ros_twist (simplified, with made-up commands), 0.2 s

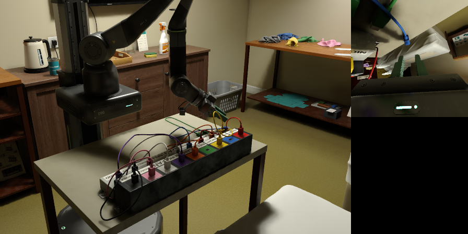R 452 320 64, 43 66 -62, -78 62 12, 26. Base. Camera 1253 -632 566, -70 61 -38, 66 75 0

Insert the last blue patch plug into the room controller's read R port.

twist: {linear: {x: -0.013, y: 0.005, z: -0.110}, angular: {x: -0.28, y: -0.33, z: 0.14}}
gripper: {position: 0.026}
cmd_vel: {linear: {x: 0.000, y: 0.000}, angular: {z: 0.00}}
